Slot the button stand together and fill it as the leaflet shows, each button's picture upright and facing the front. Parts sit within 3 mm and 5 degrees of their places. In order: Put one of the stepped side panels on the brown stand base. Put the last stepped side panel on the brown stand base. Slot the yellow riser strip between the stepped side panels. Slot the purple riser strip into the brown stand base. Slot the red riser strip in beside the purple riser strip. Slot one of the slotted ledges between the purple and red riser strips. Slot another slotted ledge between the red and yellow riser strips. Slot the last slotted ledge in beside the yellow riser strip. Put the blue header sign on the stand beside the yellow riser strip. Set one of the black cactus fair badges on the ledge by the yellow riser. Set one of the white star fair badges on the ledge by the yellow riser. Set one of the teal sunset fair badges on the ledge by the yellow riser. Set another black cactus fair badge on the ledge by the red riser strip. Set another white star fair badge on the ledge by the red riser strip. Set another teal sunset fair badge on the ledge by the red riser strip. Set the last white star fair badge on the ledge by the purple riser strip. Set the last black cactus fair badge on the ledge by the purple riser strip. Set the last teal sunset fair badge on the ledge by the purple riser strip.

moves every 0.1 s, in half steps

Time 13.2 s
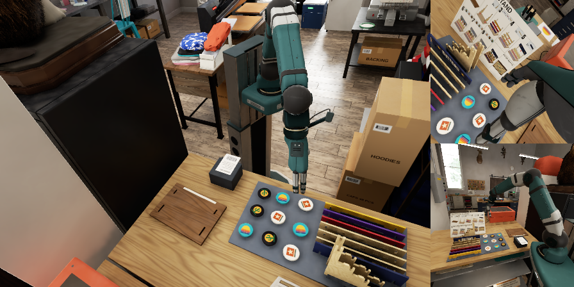C543 R547659375518595525473529408096t515489623i524604625m506605625e545575474

R531526418491514492500t500513501i500486501m500488500
R532524416491514492500t500513500i500489500m500488500
R531522420489514492500t500512500i500489500m500488500
R533524421489514492500t500513500i500489500m500488500
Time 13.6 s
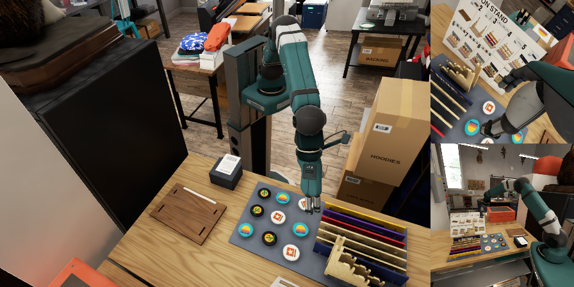C543 R554664356526595517465525410068t515505624i524587626m506589625e547585461

R533528421490514490500t500513500i500489500m500488500
R531532420490514490500t500511500i500488500m500488500
R528540424490514490500t500510500i500488500m500488500
R527548432492512490500t500509500i500487500m500488500
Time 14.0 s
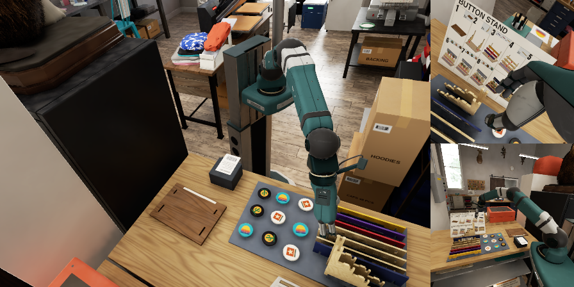C543 R561671339534594508458522412040t515519624i524572626m506574625e549600449

R522544447493510493500t500509500i500488500m500488500
R515532462495506495500t500510500i500493500m500489500
R508514481494504497500t500510500i500495500m500494500
R503504494t500504500m500496500
